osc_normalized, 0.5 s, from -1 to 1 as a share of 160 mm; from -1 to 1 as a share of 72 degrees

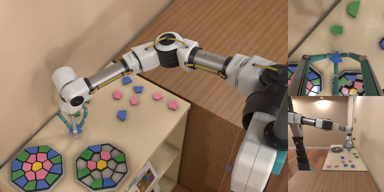R 691 -55 38, 0 0 -100, -99 -13 0, 32, tips 0 -22 199, 19 11 199, -20 12 199. Base. Camera 54 676 1418, 26 -57 -78, -90 -43 1

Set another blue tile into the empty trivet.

[-0.466, 0.129, 0.018, 0.006, 0.005, -0.596, 0.82, 0.000, 0.019, 0.000, -0.018, -0.012, -0.007, 0.025, -0.012, -0.009, 0.000, 0.000, 0.000]
